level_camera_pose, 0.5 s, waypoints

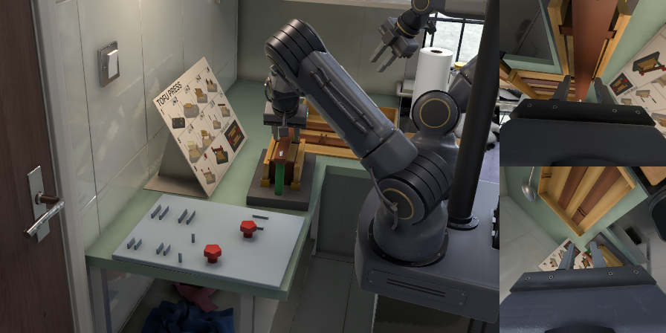R 376 484 1640, -41 85 33, 43 50 -75, 29. L 117 650 1496, 9 84 54, -99 0 17, 46. Base. Camera 1598, 1 45 89, 100 -3 0
R594621660459585533543550425029 L529662624509584554401500517046 B500500500

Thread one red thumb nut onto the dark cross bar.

R578629641465589528552543427061 L527653610502586551400501502046
